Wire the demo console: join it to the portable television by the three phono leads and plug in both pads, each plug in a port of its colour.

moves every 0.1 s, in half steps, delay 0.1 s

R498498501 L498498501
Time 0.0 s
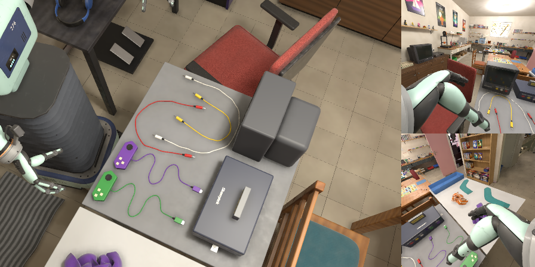C567 R421729320573563528508532406081t513490603i518589604m503590605e328720295 L478743473521565427403503475080t513510603i518411604m503411605e406763540

B503501505
B512504518
B522509535
B531513549
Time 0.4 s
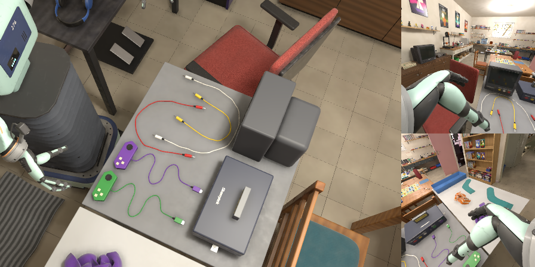C567 R427729323572562531512532406081t513490603i518589604m503590605e334720295 L478742478525565428404504471080t513510603i518411604m503411605e406763542

B537516560
B540517565
R499496504 B539517563
B535515557
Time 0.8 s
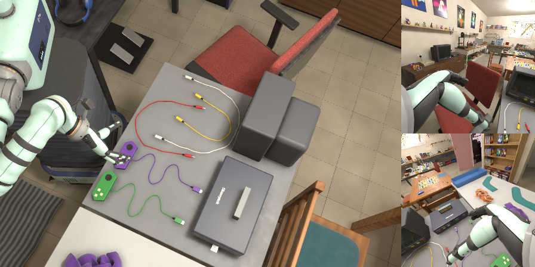C567 R465729345564563543528532410081t513490603i518589604m503590605e373719299 L487743506537565434411503454080t513510603i518411604m503411605e402763554

B528512545
L488492498 B519508530
hold
hold
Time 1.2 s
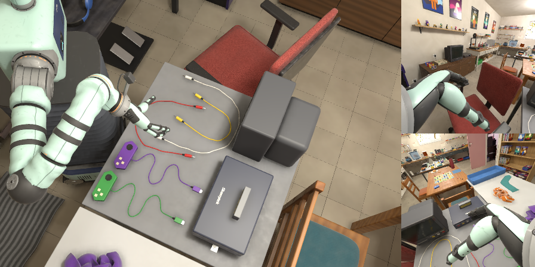C567 R485729363559563550539532414081t513490603i518589604m503590605e404720306 L488743526544565438417503444080t513510603i518411604m503411605e396763564

hold
hold
hold
hold
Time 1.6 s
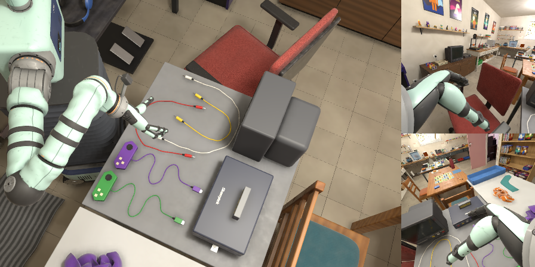C567 R483729361559563550539532414081t513490603i518589604m503590605e405720307 L486742524545565438417504444080t513510603i518411604m503411605e397763564

hold
hold
hold
hold
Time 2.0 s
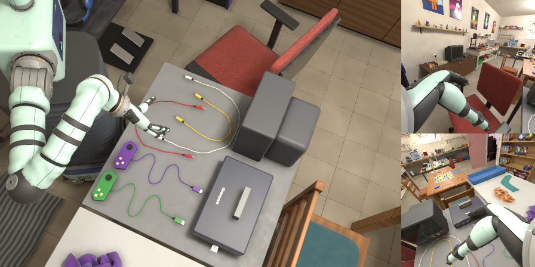C567 R484729362559563550539532414081t513490603i518589604m503590605e405720307 L487743524544565438417503444080t513510603i518411604m503411605e397763564

L498498500
R500508500e502506500 L500508500e490486517
R502524502e504524500 L502524502e477474533
R500538502e506540501 L500538502e476480535
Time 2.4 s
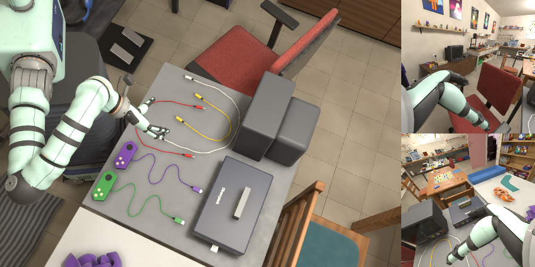C567 R484731361559563550539532414081t513490603i518589604m503590605e405720307 L487745524544565439417503444080t513510603i518411604m503411605e396762565

R500546500500500502500e506550499 L498548500e477490531
R500552500e506556499 L498552500500500500500e480498524
R498544500e506554499 L498544500e488504519
R498538500e506552501 L498538500e494506515
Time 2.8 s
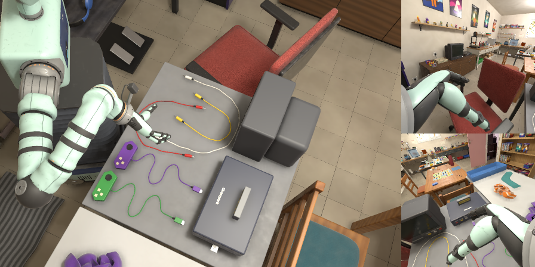C567 R485742362558564550538533414081t513490603i518589604m503590605e406731307 L488756525544565439417503444080t513510603i518411604m503411605e391760572

R498538500e508554501 L498538500e494506515
R496540500e508556501 L496540500e493506513
R496538498e506556501 L496536498e493504511
R496526498500500498500e508550501 L496524498e495498511
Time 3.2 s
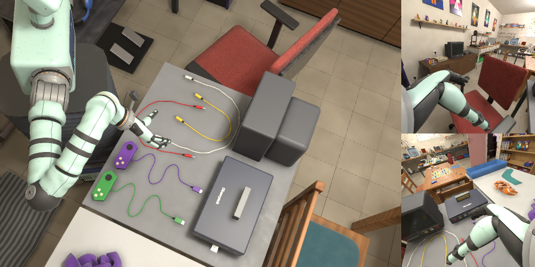C567 R485752362558564550538533414081t513490603i518589604m503590605e407743307 L488766525544565439417503444080t513510603i518411604m503411605e389761575

R494510499e506532501 L496508498e493488509
R494498501 L494498499e492486505
L494494501
hold
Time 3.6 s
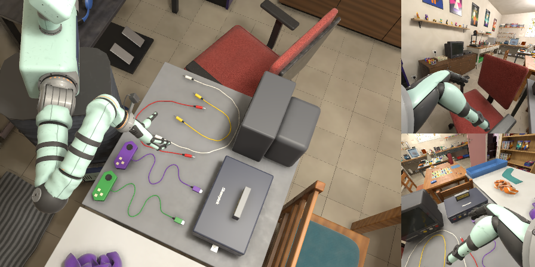C567 R484754362559563550539532414081t513490603i518589604m503590605e409751307 L487768524544565439417503444080t513510603i518411604m503411605e387759577

L498500500
hold
Rm500499500
Ri498500500m500487500
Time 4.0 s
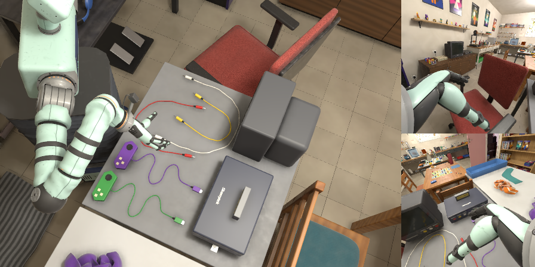C567 R484754362559563550539532414081t513490603i518589604m503590605e409750307 L487768524544565439417503444080t513510603i518411604m503411605e387759577

Ri497500500m500460488
Ri496500500m501453471
Ri497500500m502463460
Ri498500500m502484468
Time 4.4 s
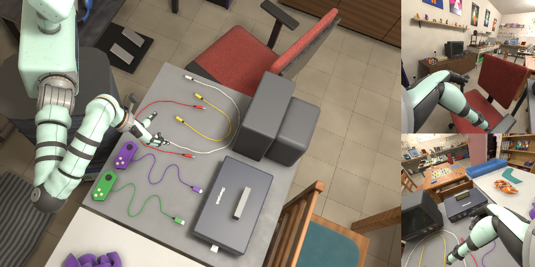C567 R484754362559563550539532414065t513490603i514589604m504546587e409750307 L487768524544565439417503444080t513510603i518411604m503411605e387759577

hold
hold
hold
hold
R496504502504500504500
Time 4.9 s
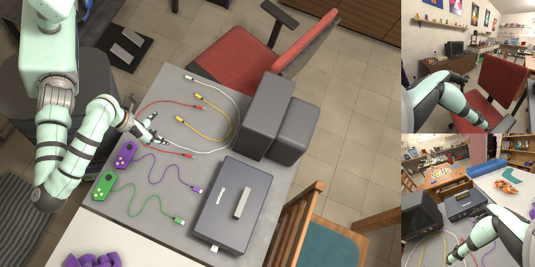C567 R484754362559563550539532414061t513490603i513589604m505537563e409750307 L487768524544565439417503444080t513510603i518411604m503411605e387759577

R495516511509500509500
R494528519516500516500
R491538525523500526500e506492501
R485548532528502535500e510486503
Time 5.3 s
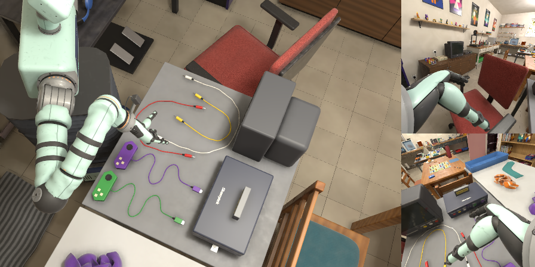C567 R483758364555564555536541416061t513490603i513589604m505537563e409751307 L487768524544565439417503444080t513510603i518411604m503411605e387759577

R478554539533504543500e514490503
R470558543537508550500e517488504
R461558546543516560500e514488503
R453554549546524570500e519486504
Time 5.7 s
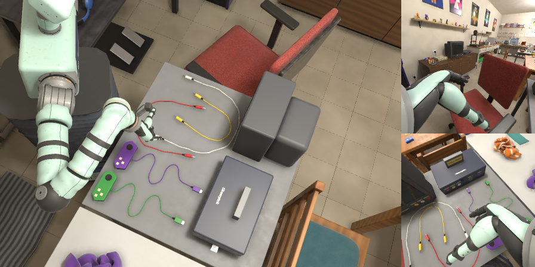C567 R479770373537563569515569429061t513490603i513589604m505537563e412748307 L487768524544565439417503444080t513510603i518411604m503411605e387759577

R449548550544530578500e521486504
R447538548543540586500e519484504
R449528546540548594500e521484506
R454516541537558603500e519478508
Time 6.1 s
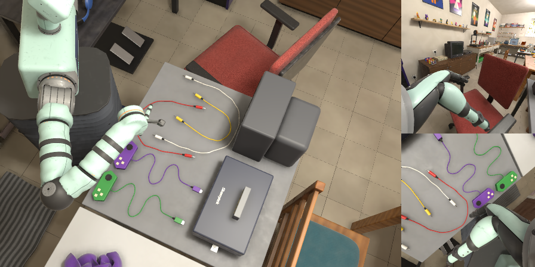C567 R468781385522553582456580460061t513490603i513589604m505537563e416745308 L487768524544565439417503444080t513510603i518411604m503411605e387759577

R463510532528568614500e517478506
R476506523521574624500e519476508
R495506509516580631500e515470508
R517508494508586634500e511470509
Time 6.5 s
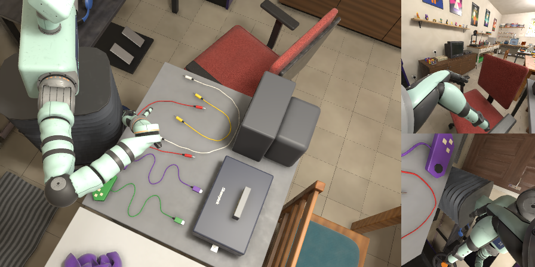C567 R460784392520552583402518512061t513490603i513589604m505537563e420741310 L487768524544565439417503444080t513510603i518411604m503411605e387759577

R538514478504590636500e511470509
R554526456506594634500e505472508
R565536429508598630500e501472508
R570548400509602626500e499472508
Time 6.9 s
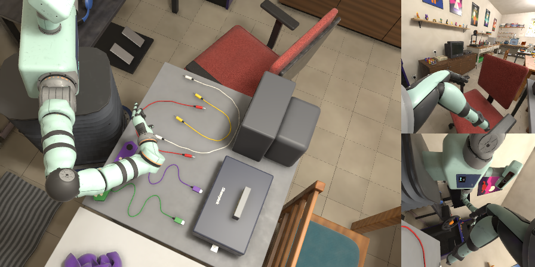C567 R468789388512566574461434564061t513490603i513589604m505537563e422734312 L487768524544565439417503444080t513510603i518411604m503411605e387759577

R567554370512606617500e495470511
R554556343515610603500e491468509
R538552323517612589500e489468509
R516544307518612575500e487468509
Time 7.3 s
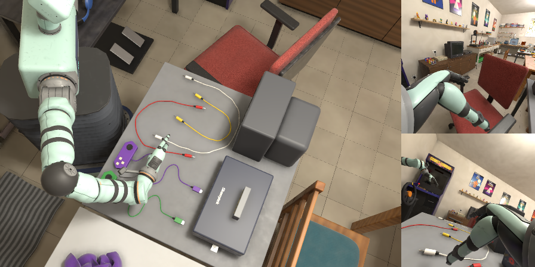C567 R482801360510567573571444542061t513490603i513589604m505537563e421727314 L487768524544565439417503444080t513510603i518411604m503411605e387759577

R493530300516608559500e487470509
R471516302517604542500e487470511
R454500312513600531500e487474511
R444488327510590521500e485474510
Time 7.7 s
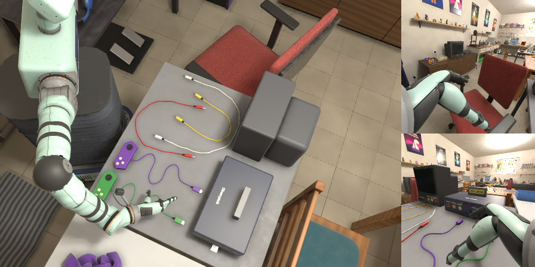C567 R482808316536567565592486464061t513489603i513589604m505537563e418720316 L487768524544565439417503444080t513510603i518411604m503411605e387759577

R436478348507580511500e487478507
R434474372505568506500e489482507
R441474400504554502500e491486507
R452474425502542500500e493490507
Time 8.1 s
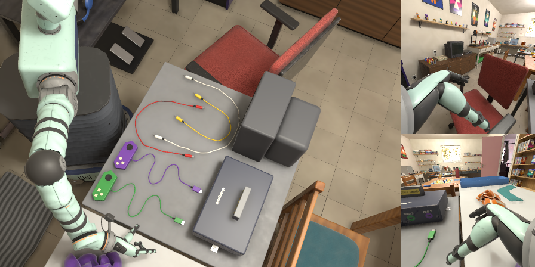C567 R470804281561568541556499417061t513489603i513589604m505537563e416715318 L487768524544565439417503444080t513510603i518411604m503411605e387759577

R467480451500528498500e494492505
R481488476500516500500
hold
hold
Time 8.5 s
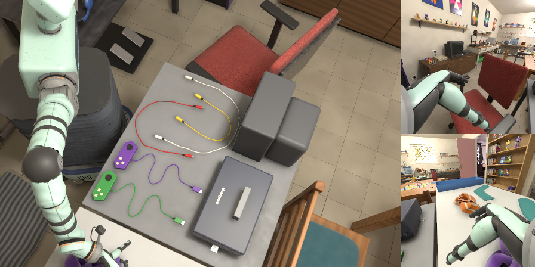C567 R463801269569567527535501406061t513489603i513589604m505537563e414714319 L487768524544565439417503444080t513510603i518411604m503411605e387759577

hold
R498498500
R498496502496496500500t500503501i500496501
R499492508488486505500t500508501i500491500
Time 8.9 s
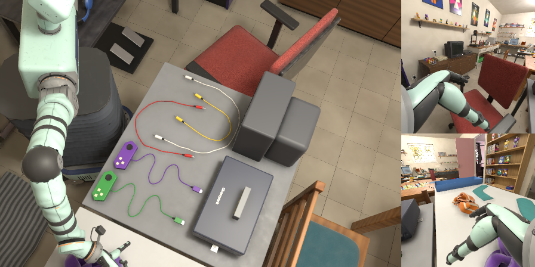C567 R462801269569567526535500406061t513490603i513589604m505537563e414714319 L487768524544565439417503444080t513510603i518411604m503411605e387759577

R499486514481476510500t500511497i500489496
R500482520475464515500t500511493i500487489
R503480526468454519500t500511487i500489487
R505480532458446521500t500510489i500490491
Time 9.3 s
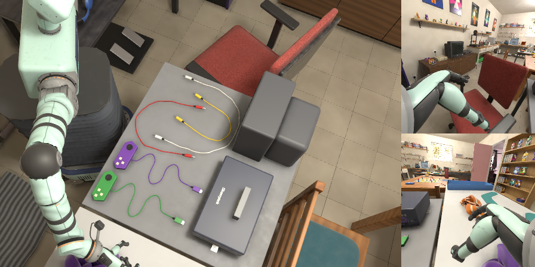C567 R462799272556578528555490417040t513502600i513573598m505537563e414711321 L487768524544565439417503444080t513510603i518411604m503411605e387759577

R506482536452440521500t500512492i500490496
R508490537448436522500t501511497i501490499
R510500539446434520500t501509499i501495500
R508508539444432520500t500503500i500496500
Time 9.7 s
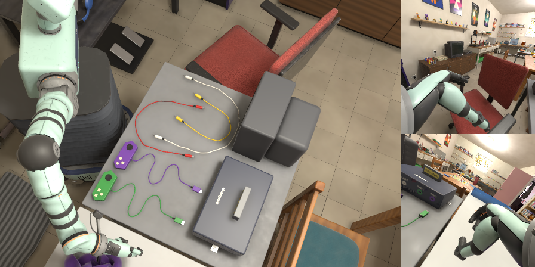C567 R464797280531594515588478458021t514516591i514561592m505537563e414707324 L487768524544565439417503444080t513510603i518411604m503411605e387759577

R506514540446434522500i500498500
R506520542446436522500
R504526540446434522500t500502500
R500530538446434524500t500502499i500497499
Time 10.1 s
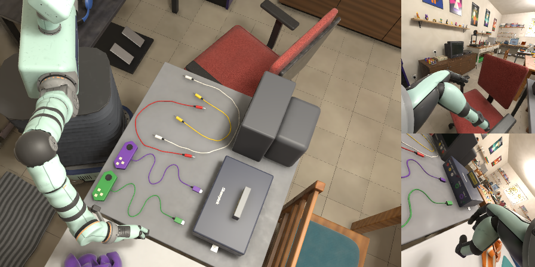C567 R465802287514598484598488515017t513518591i514558592m505537563e413704326 L487768524544565439417503444080t513510603i518411604m503411605e387759577

R496532539446436526500t501500500i500499500
R494528537448434526500t500502499i500498499
R493526533448432524500t501502500i500501500
R493522529448432522500
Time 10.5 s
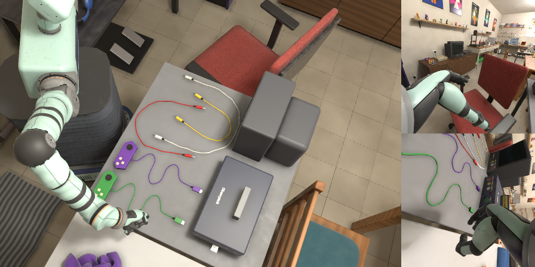C567 R465809294513587452578521559015t514520590i514556591m505537563e412704326 L487768524544565439417503444080t513510603i518411604m503411605e387759577

R493518527450434521500
R492514523448434522500
R494510519446432520500
R497506514446434518500
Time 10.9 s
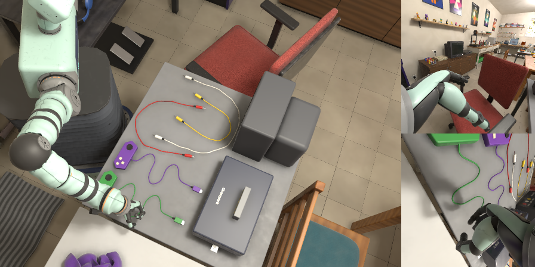C567 R464812299531566432535559573014t514521590i514557591m505537563e409706324 L487768524544565439417503444080t513510603i518411604m503411605e387759577

R501502512445436516500
R503498508443436514500
R507494505439438514500
R510492503437440517500
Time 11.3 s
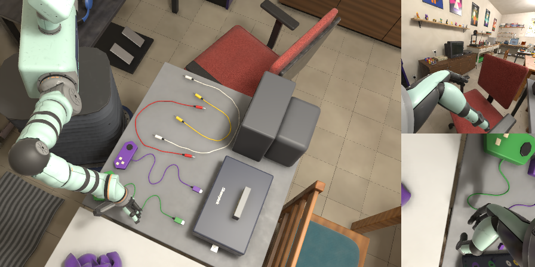C567 R466812301560541432494588547014t514521590i514557591m505537563e408708322 L487768524544565439417503444080t513510603i518411604m503411605e387759577

R512492501435442517500
R516490498435446517500
R520488496434448519500
R522488496430450521500
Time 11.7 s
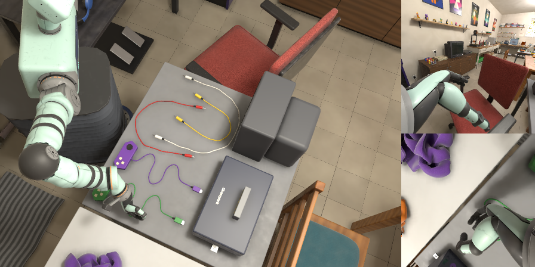C567 R471810302583521449471595492014t514521590i514557591m505537563e413712320 L487768524544565439417503444080t513510603i518411604m503411605e387759577

R524488495430454525500
R528488497431458529500
R532490499431460535500
R534494500437464547500
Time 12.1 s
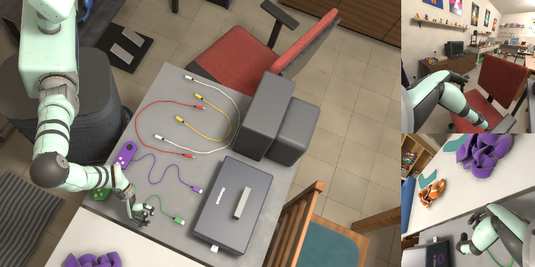C567 R478808302593520471465568435014t514521590i514557591m505537563e417718317 L487768524544565439417503444080t513510603i518411604m503411605e387759577

R533498505445468554500
R531504509458474563500
R528510513469478564500
R520516516475474553500
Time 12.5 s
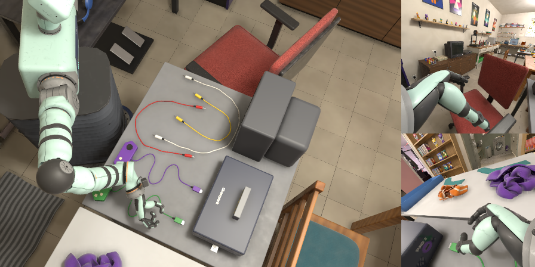C567 R485809303584551479464522410014t514521590i514557591m505537563e420724315 L487768524544565439417503444080t513510603i518411604m503411605e387759577

R512520517480472538500
R507518513485474526500
R505512510490480515500
R501504506497490506500
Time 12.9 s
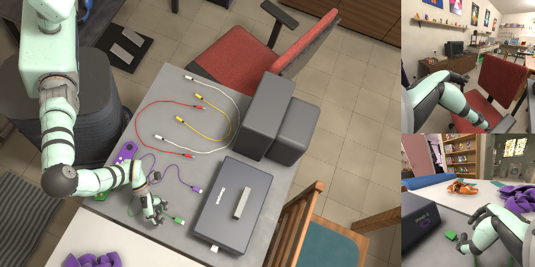C567 R487815306570569485479501402014t514521590i514557591m505537563e421729313 L487768524544565439417503444080t513510603i518411604m503411605e387759577

hold
hold
R498498500
hold
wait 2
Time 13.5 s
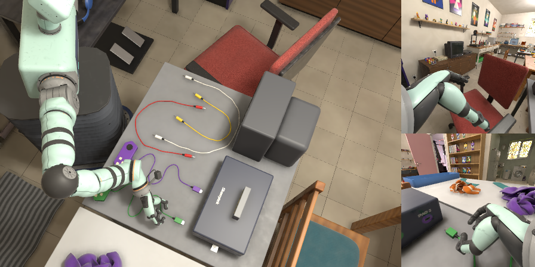C567 R488815307570570487481500402014t514521590i514557591m505537563e421730313 L487768524544565439417503444080t513510603i518411604m503411605e387759577

hold
hold
R496494500
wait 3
R504500498500504504500
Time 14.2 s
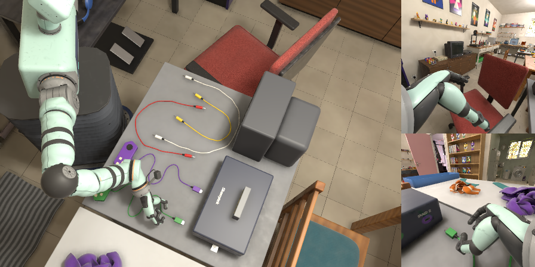C567 R487815307570570487481500402014t514521590i514557591m505537563e421730313 L487768524544565439417503444080t513510603i518411604m503411605e387759577

R512504495501508510500
R517510492503512514500
R521516492506516517500
R525518491508520521500
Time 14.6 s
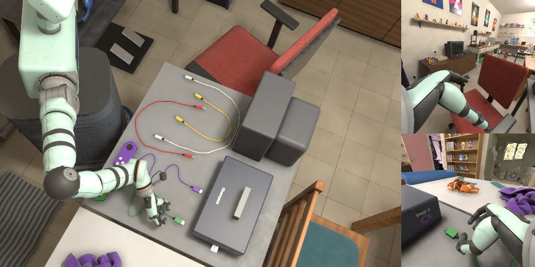C567 R490817306564575484476500403014t514521590i514557591m505537563e422733312 L487768524544565439417503444080t513510603i518411604m503411605e387759577

R527520489508520523500
R525524489506518521500
R521524494504514516500e530548503
R512522497503508508500e523532506
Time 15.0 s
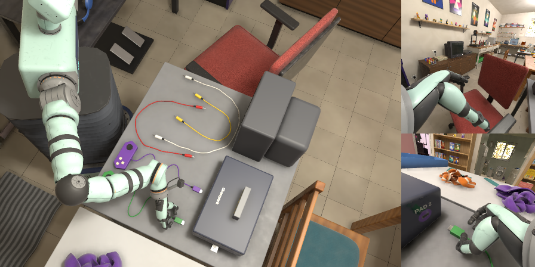C567 R495822303548585480462500408014t514521590i514557591m505537563e426745311 L487768524544565439417503444080t513510603i518411604m503411605e387759577

R504518498e508524501
R500510498e502516500
hold
hold
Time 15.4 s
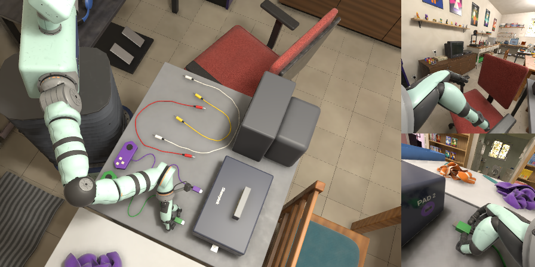C567 R497827303544587480459500409014t514521590i514557591m505537563e429750311 L487768524544565439417503444080t513510603i518411604m503411605e387759577

Rt500502500i500498500
Rt500505500i500496500
Ri500496500
Ri500496500
Rt500502500i500496500
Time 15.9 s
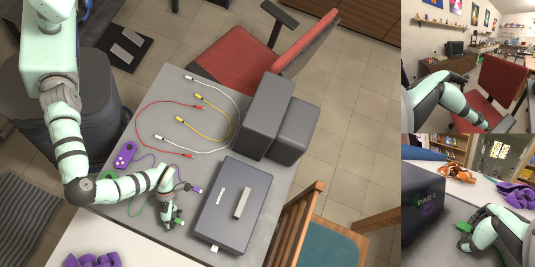C567 R497827303544587480459500409009t515524591i515554591m505537563e429750311 L487768524544565439417503444080t513510603i518411604m503411605e387759577

Rt500498500i500499500
Rt500500499i500498499m500500498
Rt500501498i500498498m500500497
Rt500504498i500496498
Rm500500497
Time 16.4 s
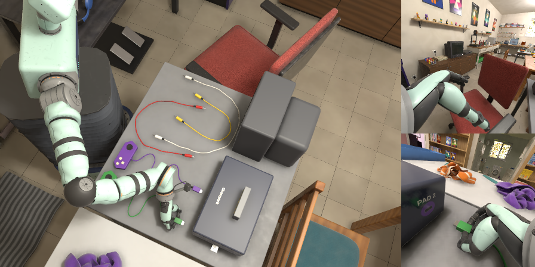C567 R497827303544587480459500409008t514525590i515552591m505537560e429750311 L487768524544565439417503444080t513510603i518411604m503411605e387759577

hold
Ri500497499m500500497
hold
R498494500m500500497
R498482500
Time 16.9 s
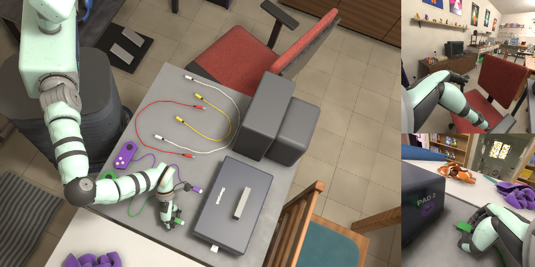C567 R497827303544587480459500409007t514525590i515552591m506537557e429750311 L487768524544565439417503444080t513510603i518411604m503411605e387759577

R500468504
R512464523
R526468541500502500500
R538476556
